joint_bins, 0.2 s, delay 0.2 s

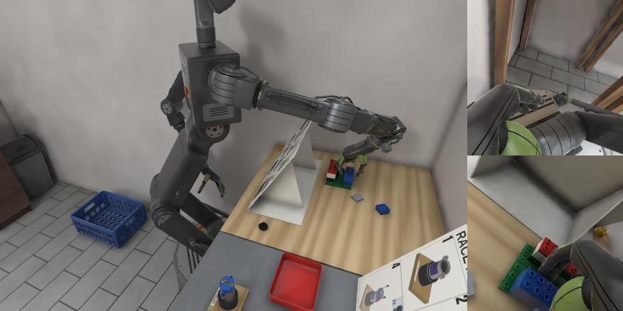R joints 75 31 -101 45 122 -92 -133, 488 -271 827, 0 -2 -100, -79 61 -1, 41, tips 15 19 125, 23 74 126, 6 74 125, -10 40 63, -21 39 58. L joints -37 25 -28 68 130 -33 -81, -8 111 556, -35 -70 -63, -94 27 21, 96, tips 15 12 123, 21 -106 124, 4 -106 125, -12 -107 122, -28 -104 102. Torso joints 449. Base. Camera -155 -1000 1464, 21 83 -53, 96 -27 -4

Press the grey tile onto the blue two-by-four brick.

133 131 130 134 128 122 133 106 128 128 128 128 128 128 128 128 128 128 128 129 128 128 128 128 128 128 128 128 128 128 255 128 128 128 128 128 128 128 128 128 128 128 128 128 128 128 128 128 128 128
